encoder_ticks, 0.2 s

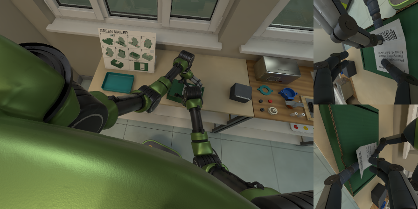R joints -31 6 94 -2 -95 24, 549 9 114, 71 8 -70, 70 8 71, 21, tips 0 -23 147, 12 15 147, -12 15 147. L joints -12 30 61 7 -89 -92, 609 -10 125, -17 -71 -68, 18 66 -73, 76, tips 0 45 145, 12 -48 147, -12 -48 147. Torso joints 678. Base. Camera 86 25 909, 35 17 -92, 43 -90 0
1693,2112,3121,2023,969,2324,21,0,-23,147,12,15,147,-12,15,147,1910,2390,2738,2127,1030,998,76,0,45,145,12,-48,147,-12,-48,147,678,0,0,2048

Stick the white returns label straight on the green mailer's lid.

1674,2077,3187,2007,963,2339,8,0,-19,146,12,15,147,-12,15,147,1912,2389,2724,2133,1047,992,100,0,69,142,12,-48,147,-12,-48,147,678,0,0,2048
